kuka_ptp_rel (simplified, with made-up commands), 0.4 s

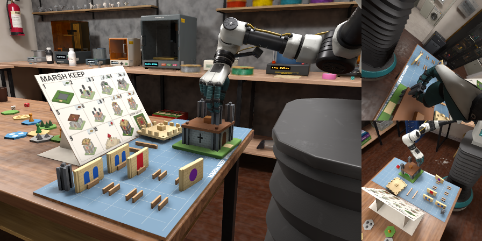R joints 12 62 98 99 -93 -72, 388 -411 164, 1 0 -100, 10 99 0, 18, tips 15 30 124, 24 63 125, 6 63 125, -10 43 56, -22 42 51. Torso joints 347. Base. Camera 128 390 357, 42 -87 -27, -90 -44 0

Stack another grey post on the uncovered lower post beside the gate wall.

PTP_REL {A1 -0.13, A2 -0.20, A3 -0.31, A4 -0.20, A5 -0.30, A6 -0.72}
GRIP(3.3)
